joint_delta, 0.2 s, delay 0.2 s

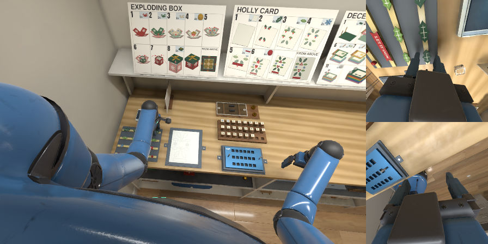R joints 19 18 79 0 -97 -19, 521 -367 117, 0 0 -100, 0 -100 0, 94. L joints 20 15 68 0 -83 71, 489 369 29, 0 0 -100, 100 2 0, 37. Torso joints 814. Base. Head 23 58. Camera 94 27 919, 49 21 -85, 39 -92 0

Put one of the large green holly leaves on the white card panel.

L499503482500515502500 B500500500
